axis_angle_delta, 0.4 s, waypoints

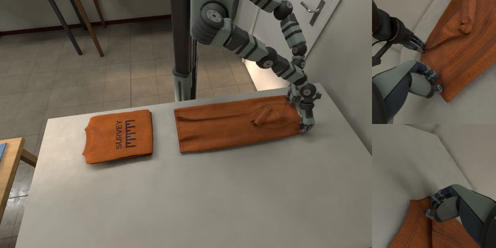R 622 -175 794, 1 0 -100, 51 -86 1, 17, tips 12 25 104, 18 55 106, 4 54 105, -10 56 102. L 535 -17 794, -1 -1 -100, -51 86 0, 15, tips 13 -26 104, 18 -53 105, 4 -54 105, -11 -55 102. Base. Camera 268 -911 1701, -21 50 -84, 93 37 -2

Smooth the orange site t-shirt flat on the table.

right position: 0.0 -0.1 -0.4; rotation: 0.73 0.67 -0.15 0.1; gripper: 1.1; thumb: 0.1 0.6 -0.1; index: 0.0 -0.5 -0.2; middle: 0.0 -0.1 0.0; ring: 0.0 -0.6 0.0
left position: 0.0 0.0 -0.3; rotation: 0.69 0.72 -0.07 0.2; gripper: 1.7; thumb: 0.0 0.1 0.0; index: 0.0 0.0 0.0; middle: -0.1 -0.1 0.0; ring: 0.0 0.1 0.0
base: 0.0 0.0 0.0
